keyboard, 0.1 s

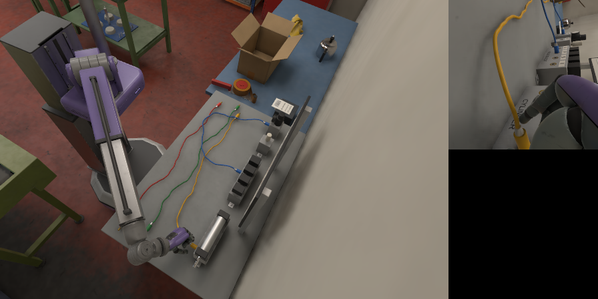R -37 1071 188, 56 79 -25, 41 -1 91, 16, tips 15 22 122, 15 72 123, 7 35 83, -8 30 74, -18 31 66. Base. Camera 1126, 8 86 51, 100 -10 0

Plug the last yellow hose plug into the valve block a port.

> a2 r5 w1 ring 0 1 2
